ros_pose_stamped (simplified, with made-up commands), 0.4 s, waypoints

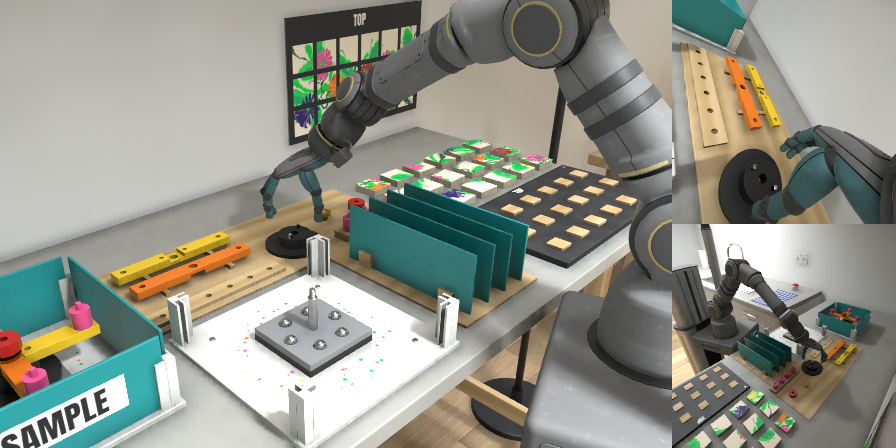R 591 -88 55, 0 0 -100, 99 16 0, 66, tips 13 0 104, 20 78 106, 6 79 106. Base. Camera 133 714 478, 39 -81 -43, -90 -43 0
pose: {position: {x: 0.5911, y: -0.0876, z: 0.0549}, orientation: {x: -0.648, y: -0.762, z: -0.002, w: 0.001}}
gripper: {position: 0.0659}
thumb: {thumb_x: 0.0129, thumb_y: 0.0001, thumb_z: 0.1044}
index: {index_x: 0.0200, index_y: 0.0785, index_z: 0.1056}
middle: {middle_x: 0.0056, middle_y: 0.0788, middle_z: 0.1055}
base: {forward: 0.0000, left: 0.0000, turn_left: 0.000}

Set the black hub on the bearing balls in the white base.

pose: {position: {x: 0.5909, y: -0.0869, z: 0.0276}, orientation: {x: -0.594, y: -0.805, z: -0.001, w: 0.000}}
gripper: {position: 0.0655}
thumb: {thumb_x: 0.0130, thumb_y: 0.0002, thumb_z: 0.1045}
index: {index_x: 0.0199, index_y: 0.0786, index_z: 0.1055}
middle: {middle_x: 0.0056, middle_y: 0.0781, middle_z: 0.1054}
base: {forward: 0.0000, left: -0.0001, turn_left: 0.000}
